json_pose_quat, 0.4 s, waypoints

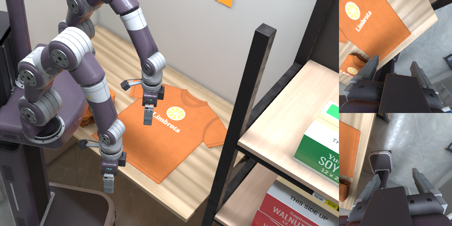R 299 -270 270, -1 0 -100, 12 -99 0, 91. L 368 8 303, -1 0 -100, 12 -99 0, 90. Base. Camera 509 -1125 1519, -4 68 -73, 98 16 9
{"right": {"position": [0.299, -0.270, 0.270], "rotation": [0.000, 0.998, 0.061, -0.003], "gripper": 0.091}, "left": {"position": [0.368, 0.008, 0.303], "rotation": [0.000, 0.998, 0.061, -0.003], "gripper": 0.090}, "base": [0.000, 0.000, 0.000]}

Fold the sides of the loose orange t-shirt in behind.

{"right": {"position": [0.311, -0.233, 0.260], "rotation": [-0.004, 0.990, 0.138, -0.002], "gripper": 0.084}, "left": {"position": [0.398, 0.052, 0.289], "rotation": [-0.001, 0.991, 0.136, -0.002], "gripper": 0.084}, "base": [0.000, 0.000, -0.001]}
